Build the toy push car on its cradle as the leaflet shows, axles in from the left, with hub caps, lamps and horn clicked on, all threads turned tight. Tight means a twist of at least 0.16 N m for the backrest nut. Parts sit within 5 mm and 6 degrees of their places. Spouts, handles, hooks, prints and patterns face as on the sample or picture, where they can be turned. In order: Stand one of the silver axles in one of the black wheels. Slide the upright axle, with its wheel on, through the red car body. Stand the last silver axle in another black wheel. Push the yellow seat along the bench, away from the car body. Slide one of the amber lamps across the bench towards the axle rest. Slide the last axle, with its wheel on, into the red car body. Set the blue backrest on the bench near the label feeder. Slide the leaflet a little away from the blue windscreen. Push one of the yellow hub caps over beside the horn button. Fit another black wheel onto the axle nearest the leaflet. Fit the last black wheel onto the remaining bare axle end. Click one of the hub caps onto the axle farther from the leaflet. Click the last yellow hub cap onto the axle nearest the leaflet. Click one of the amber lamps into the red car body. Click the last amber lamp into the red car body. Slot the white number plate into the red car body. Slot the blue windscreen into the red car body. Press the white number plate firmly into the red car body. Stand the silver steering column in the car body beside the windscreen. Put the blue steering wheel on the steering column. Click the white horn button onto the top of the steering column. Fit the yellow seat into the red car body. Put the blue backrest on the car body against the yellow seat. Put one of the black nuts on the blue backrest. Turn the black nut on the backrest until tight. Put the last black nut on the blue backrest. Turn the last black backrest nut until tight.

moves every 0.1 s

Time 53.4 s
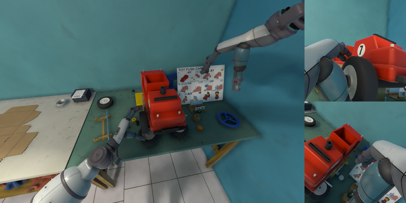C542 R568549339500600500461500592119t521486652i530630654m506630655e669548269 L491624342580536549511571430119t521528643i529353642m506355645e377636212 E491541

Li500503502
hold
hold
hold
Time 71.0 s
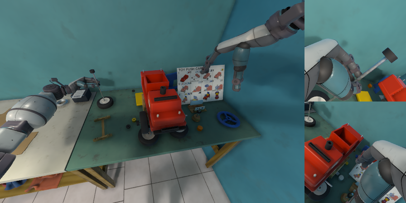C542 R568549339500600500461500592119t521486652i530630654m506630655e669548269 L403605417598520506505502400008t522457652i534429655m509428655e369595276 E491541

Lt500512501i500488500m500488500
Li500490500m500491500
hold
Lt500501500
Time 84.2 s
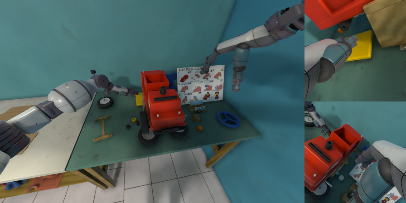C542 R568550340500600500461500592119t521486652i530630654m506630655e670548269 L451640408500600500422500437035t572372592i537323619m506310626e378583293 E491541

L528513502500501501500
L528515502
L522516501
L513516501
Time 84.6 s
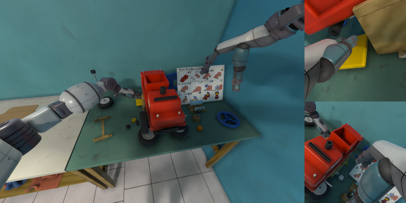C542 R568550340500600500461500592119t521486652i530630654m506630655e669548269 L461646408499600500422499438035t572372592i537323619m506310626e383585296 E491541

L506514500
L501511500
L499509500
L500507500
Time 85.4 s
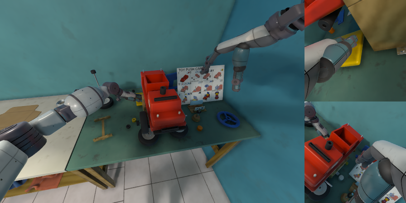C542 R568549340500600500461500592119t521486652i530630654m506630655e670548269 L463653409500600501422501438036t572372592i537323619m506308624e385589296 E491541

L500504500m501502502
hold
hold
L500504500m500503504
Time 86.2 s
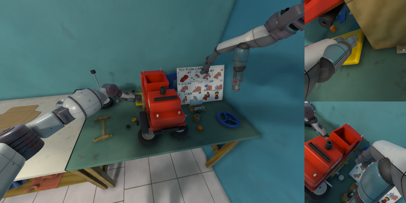C542 R568550340500600500461500592119t521486652i530630654m506630655e669548269 L462654408501600502425502434037t572372592i537323619m508307621e384591294 E491541

L492505496498494502500m498508509e494495498
L494505497i500500501m497508510
Lm497509510
Lm497509511
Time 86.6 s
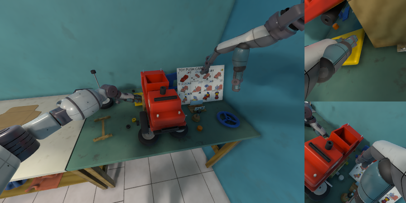C542 R568550340500600500461500592119t521486652i530630654m506630655e669548269 L460655407501600503427503432037t572372592i537322619m508307621e381590293 E491541

Li500500499m496510511
L497505499497498502500i500501500m496511512
L491505497497495502500
L484505495497492502500m496511512
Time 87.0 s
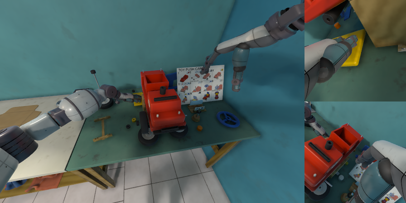C542 R568550340500600500461500592119t521486652i530630654m506630655e669548269 L458654406502600503429503429036t572372592i537323620m507309624e380590292 E491541

L476506494497490502500i500499500m496511512
L469506494496490502500m496511512
L466506496496492502500m496512512
L465506498496494502500e488493492
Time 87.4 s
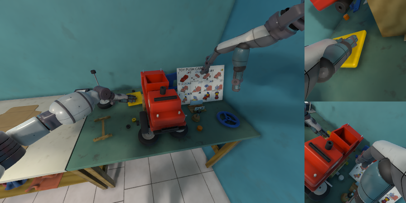C542 R568549340500600500461500592119t521486652i530630654m506630655e669548269 L447654405502600504437504422036t572372592i537322619m506310625e374589286 E491541

L466507498496495502500
L464507498497496502500
L465509498498495501500
L465510498498493500500m496511511
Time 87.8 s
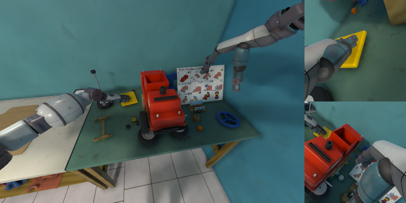C542 R568549340500600500461500592119t521486652i530630654m506630655e669548269 L434655405503600506441506419035t572372592i537322619m506311626e368588280 E491541

L471513499500490500500
L478514503502488499500
L490515513502488498500m497510510
L498515523501488498500e512506511
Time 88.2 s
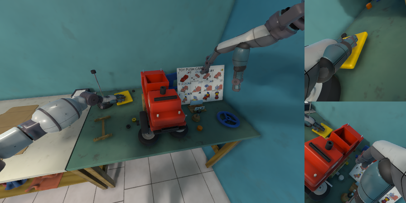C541 R568549340500600500461500592119t521486652i530630654m506630655e669548269 L428657409506599514454515413035t572372592i537322620m506312627e365591275 E491541

L504514529500490499500
L503513530499492500500
L502512525498494501500
L500511519497496501500m497508509
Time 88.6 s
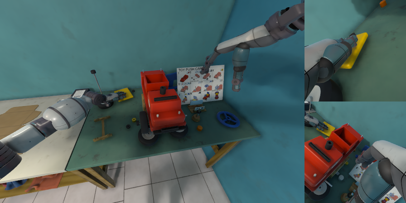C542 R568549340500600500461500592119t521486652i530630654m506630655e669548269 L429659420507598520463521410035t572372592i537322620m506312627e371594281 E491541

L500510510m497508508
L500508504m497507508
hold
Lm499507507
Lm499507507
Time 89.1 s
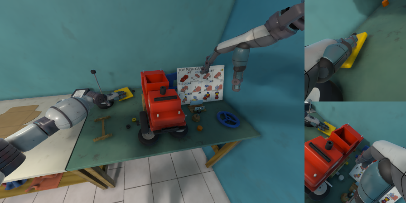C542 R568549340500600500461500592119t521486652i530630654m506630655e669548269 L429659421507598520463522410035t572372592i537322620m505311627e373594282 E491541

L499506500
L499497500
L500486500495499502500m500506507
L504475503495499504500
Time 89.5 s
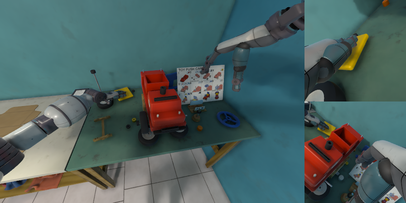C542 R568549339500600500461500592119t521486652i530630654m506630655e670548268 L429656421505598518464518409033t572372592i537322620m505316632e373593282 E491541

L509467506496499507500m501503504e503479516
L516461510496500512500m501496495
L521460514495500515500m501495494
L524464517494501516500
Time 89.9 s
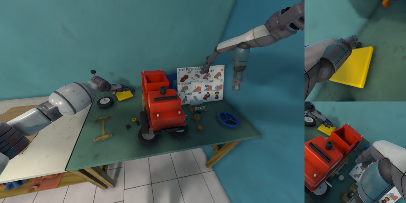C542 R568549340500600500461500592119t521486652i530630654m506630655e669548269 L435640425488599512462507408034t572372592i537322620m506313629e377584292 E491541

L524472517493501516500m501496496
L524476517492500516500
L525479517491500516500
L524482518490500515500e548472538
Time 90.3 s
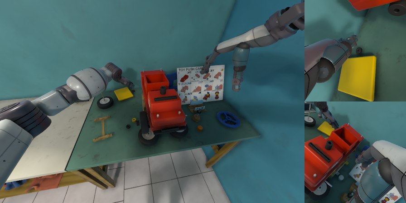C542 R568549340500600500461500592119t521486652i530630654m506630655e670548269 L444630432466594501462487408036t572372592i537322620m506310626e392573307 E491541

L523486518490500514500m500500499
L519491518490501513500
L516495516491501511500
L511498513493501508500
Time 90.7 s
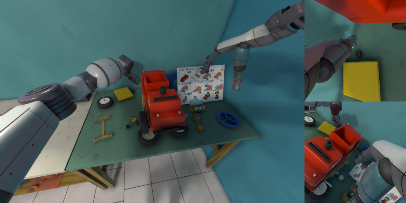C542 R568549339500600500461500592119t521486652i530630654m506630655e669548269 L451625438451586488465468412036t572372592i537322620m506310625e414564320 E491541

L507500508496501505500
L502501504498501503500m500500501
L500501501
hold
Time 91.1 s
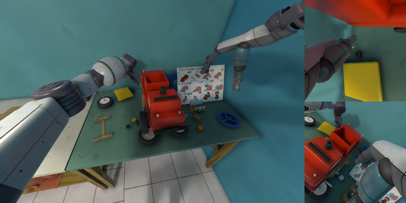C542 R568549339500600500461500592119t521486652i530630654m506630655e669548269 L452625440447584486466464413036t572372592i537322620m506310626e423562323 E491541

hold
L499511495m500500499
L497522490m500500499
L495530487
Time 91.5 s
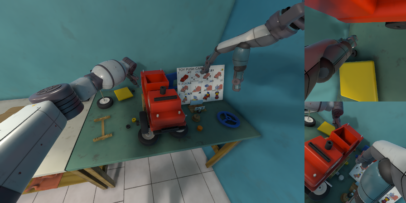C542 R568549339500600500461500592119t521486652i530630654m506630655e669548269 L451631437447584486466464413035t572372592i537322620m506310625e420565322 E491541

L494529488501499500500
L494527490
L493521494m500500501e493507495
L495514498
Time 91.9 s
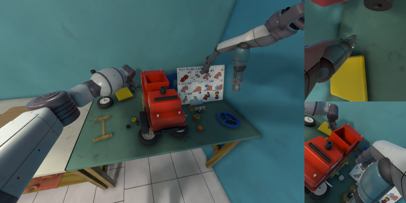C542 R568549340500600500461500592119t521486652i530630654m506630655e670548269 L448642434447584486467465413036t572372592i537322620m506310625e416571319 E491541

L497509499
L500509499
L500507500m500500499
L500505500
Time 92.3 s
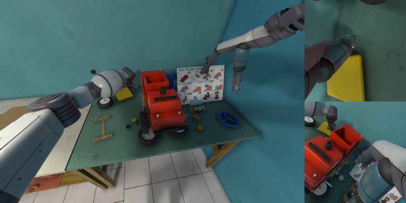C542 R568550340500600500461500592119t521486652i530630654m506630655e670548269 L448645434447584486466465413036t572372592i537322620m506310625e416573319 E491541

L500505500m500501500
Lm500501501
hold
Lm502501502
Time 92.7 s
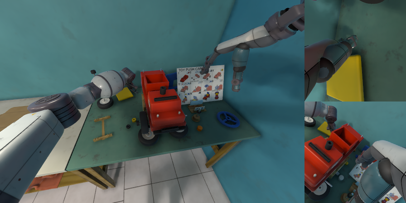C542 R568550340500600500461500592119t521486652i530630654m506630655e669548269 L448646434448584487466466412036t572372592i537322620m505310624e416573318 E491541

hold
Lm502502502
hold
Lm502502502
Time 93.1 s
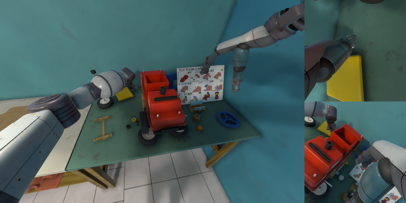C542 R568550340500600500461500592119t521486652i530630654m506630655e669548269 L448646434448584488466466412036t572372592i537322620m505310625e416573318 E491541

hold
L500503499m502502502
L500505498
L503506492m503502503
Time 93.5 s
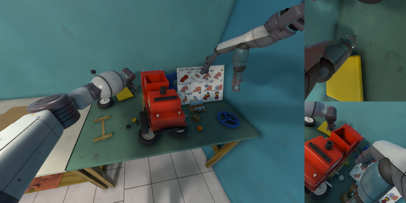C542 R568550340500600500461500592119t521486652i530630654m506630655e669548269 L448646434448584488466467412036t572372592i537322620m504309624e415574318 E491541

L508505484
L510504480
L510503481m506504505
L506503486
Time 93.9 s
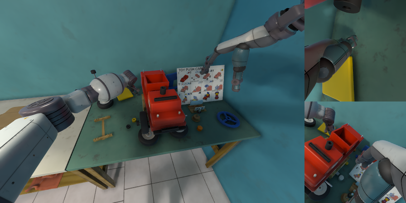C542 R568550340500600500461500592119t521486652i530630654m506630655e670548269 L452647426448585489466467412036t572372592i537322620m504308624e410575316 E491541

L503503493m506505506
Lm506505506
hold
Lm505505505
Lm505505505
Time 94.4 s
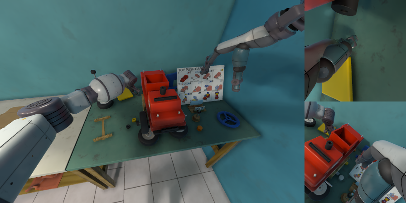C542 R568550340500600500461500592119t521486652i530630654m506630655e669548269 L453646426448585489466468412036t572372592i537322620m506309625e409576315 E491541

hold
hold
hold
Lm504505505
hold
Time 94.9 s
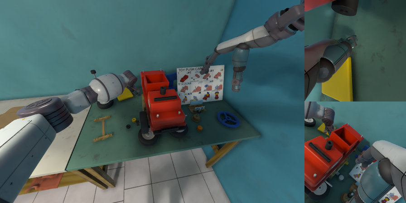C542 R568550340500600500461500592119t521486652i530630654m506630655e669548269 L453646426448585489466468412036t572372592i537322620m507310625e408576315 E491541

Lm504505506
hold
Lm504506506
hold
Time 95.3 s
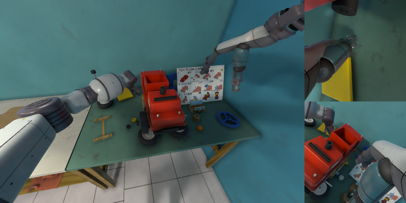C542 R568550340500600500461500592119t521486652i530630654m506630655e669548269 L453646426448585489466468412036t572372592i537322620m507310625e408576315 E491541

hold
R489496506 L502493499
R477492511 L503483496m504506507e501487505
R464487517 L500477484498499500500m501502503
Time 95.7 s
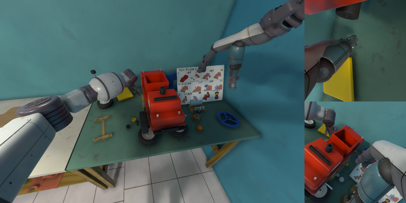C542 R563548342500600500461500592119t521486652i530630654m506630655e666550277 L454643425448584488466467412033t572372592i537322620m510315630e408573316 E491541

R456484521 L493478469501498498500m497496497
R450481521e453500566 L487480456503497496500m496495495
R449481520e452494559 L486482450504497496500
R453481519e456489549 L487484448503496496500
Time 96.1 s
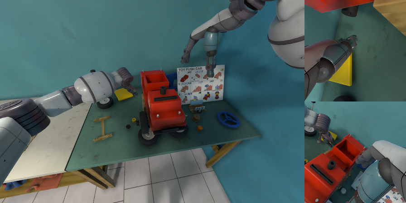C542 R545540350500600500461500592119t521486652i530630654m506630655e648551303 L450634408452587491467472410035t572372592i537322620m507311627e390572306 E491541

R459484518e464479536 L489487448502495496500
R470488515e477479522 L490488448501495496500
R480492509 L490487448500495495500
R491496504 L490486448499496496500
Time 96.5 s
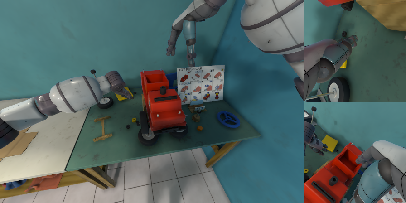C542 R532535356500600499461501592119t521486652i530630654m506630655e636544315 L446630389457590491471477407035t572372592i537322620m506310626e373572292 E491541

L491485448499496496500e470494470
R501500500 L492485449499497497500e471492470
L491483450499497497500e474492470
L492484452499497497500e477493472
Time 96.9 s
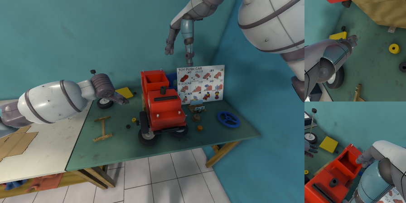C542 R530534357500600500461500592119t521486652i530630654m506630655e635544316 L442623366463592490474479406035t572372592i537322620m506310626e361569280 E491541

L493484457499497498500e481492476
L495489467498498499500e487494483
L497491479
L499496490
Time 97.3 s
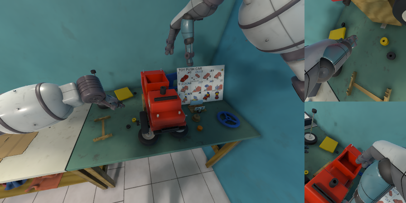C542 R530534357500600500461500592119t521486652i530630654m506630655e635544316 L440617351465593488476479405035t572372592i537322620m506310626e354567272 E491541

L500498497499499500500
L500500500
hold
hold
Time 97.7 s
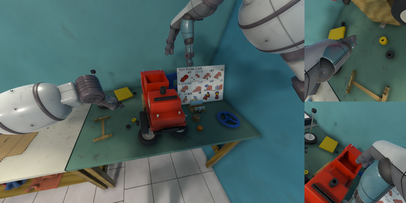C542 R530534357500600500461500592119t521486652i530630654m506630655e635544315 L440617350465593487477478405035t572372592i537322620m506310626e354566271 E491541

B508498501
B521494501
B536490502
B548487502
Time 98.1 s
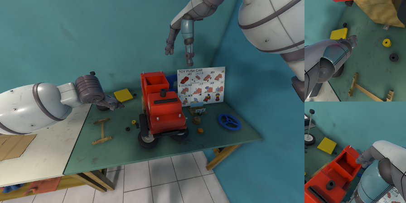C541 R530533357500600501461499592119t521486652i530630654m506630655e636544318 L440616351465593488477479405035t572372592i537322620m506310626e354567273 E491541

B556485503
B557484503
B553485503
B545487503
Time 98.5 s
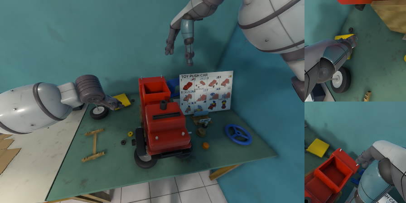C542 R530535357500600500461500592119t521486652i530630654m506630655e635544314 L440617350465593487477478405035t572372592i537322620m506310626e354566270 E491541

B533491502
B518495501
hold
hold
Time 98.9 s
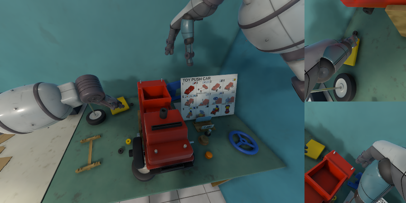C542 R530535357500600499461501592119t521486652i530630654m506630655e635544314 L440618350465593487477478405035t572372592i537322620m506310626e354566270 E491541

L500497496
hold
hold
hold
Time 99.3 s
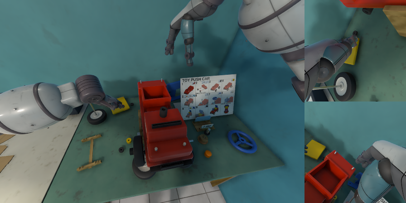C542 R530534357500600500461500592119t521486652i530630654m506630655e635544316 L440617351465593487477478405035t572372592i537322620m506310626e354566272 E491541

hold
hold
hold
hold
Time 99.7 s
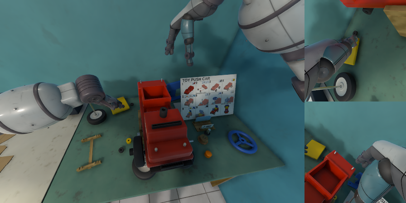C542 R530534357500600500461500592119t521486652i530630654m506630655e635544316 L440617351465593487477478405035t572372592i537322620m506310626e354566272 E491541

L503491507500504498500
L505481514499508496500
L508470521499512495500
L511465525499515493500
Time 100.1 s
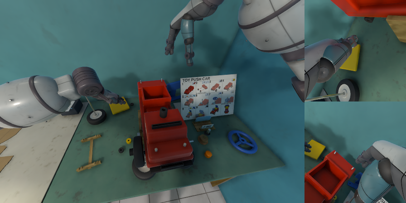C542 R530534357500600500461500592119t521486652i530630654m506630655e635544316 L442610356468594490466479408035t572372592i537322620m506310626e355564273 E491541

L514463529499516492500
L515463531499516492500e509488516
L517466533500517492500e511489518
L518467534501517491500
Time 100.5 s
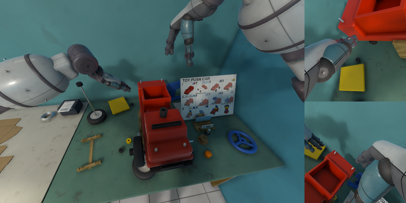C542 R530534357500600500461500592119t521486652i530630654m506630655e635544316 L449595369477597495443482420035t572372592i537322620m506310626e359559280 E491541

L521472535502516491500
L523474538503516491500
L524480541504516491500
L523486544505515491500
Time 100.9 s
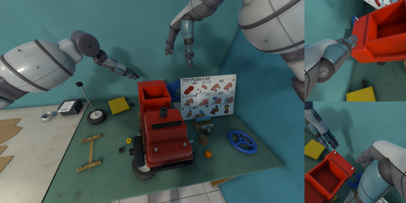C542 R530534357500600500461500592119t521486652i530630654m506630655e635544316 L458585383488599501425492434035t572372592i537322620m506310626e368559291 E491541

L520491547506515492500
L518496549506515492500e530506526
L516500550507514493500e532506526
L515504550508513494500e535509526
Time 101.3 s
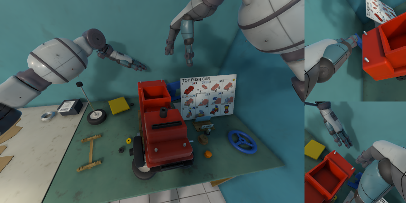C542 R530534357500600500461500592119t521486652i530630654m506630655e635544316 L468581405503599511411507454035t572372592i537322620m506310626e381562302 E491541

L514513548508513494500e536512524
L514522545508512494500
L514535537507510495500
L514544527507508496500
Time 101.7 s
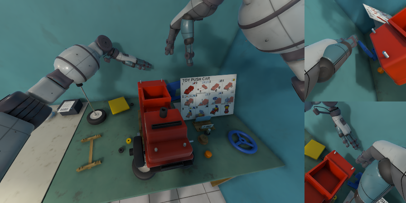C542 R530534357500600500461500592119t521486652i530630654m506630655e635544316 L475590424514597519406519472035t572372592i537322620m506310626e397568311 E491541

L513549519506506497500
L512550513505504498500e517525501
L511549508504503498500e514524499
L509547505504503498500e511524497
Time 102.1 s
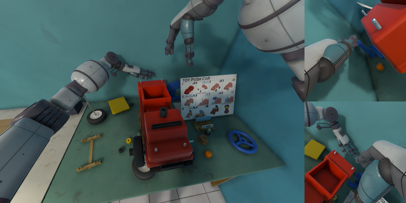C542 R530534357500600500461500592119t521486652i530630654m506630655e635544316 L480610431520595524405525481035t572372592i537322620m506310626e405579312 E491541

L510546502504502498500e511525497
L509546501503501499500e510524495
L509545500503501499500e511523495
L508546498502502499500e512523495
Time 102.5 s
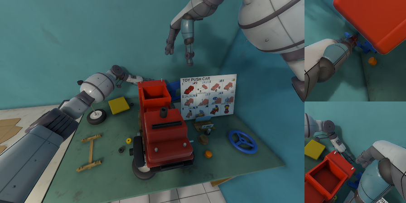C542 R530534357500600500461500592119t521486652i530630654m506630655e635544316 L484629431523593527405528484035t572372592i537322620m506310626e410589311 E491541

L508547497502501498500e512523494
L508545497502501499500
L507534498502501499500
L504523498
